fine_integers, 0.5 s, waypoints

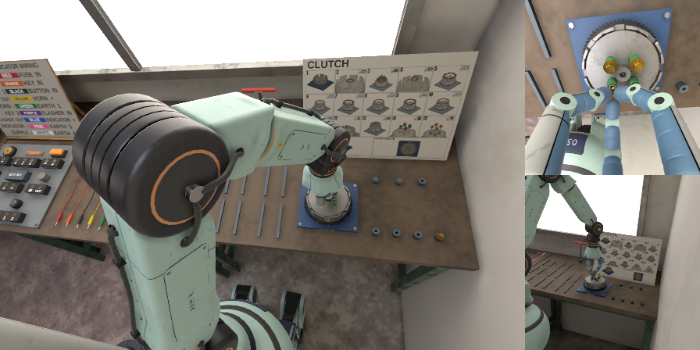R 330 -198 113, 0 0 -100, -57 -82 0, 5, tips 0 -10 145, 10 5 145, -9 5 146. Base. Camera 21 -212 810, 45 23 -87, 15 -97 -18
33005,-19844,11287,-29926,9434,-8,487,0,-976,14543,963,524,14521,-905,548,14570,0,0,0

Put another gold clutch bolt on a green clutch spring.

32970,-19758,10664,-29926,9436,-15,0,0,-471,14282,250,141,14108,-180,63,14160,-9,-9,0
